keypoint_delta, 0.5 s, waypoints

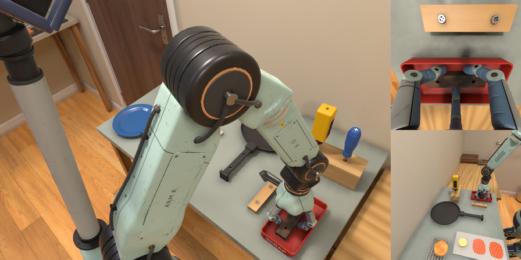R 171 750 384, 0 100 0, 96 0 28, 42, tips 0 -29 146, 24 12 145, -27 16 146. Base. Camera 768, -8 70 71, 99 12 0

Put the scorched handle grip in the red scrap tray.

R501475500493500498503500502t500499500i503503500m497502501 B499500500
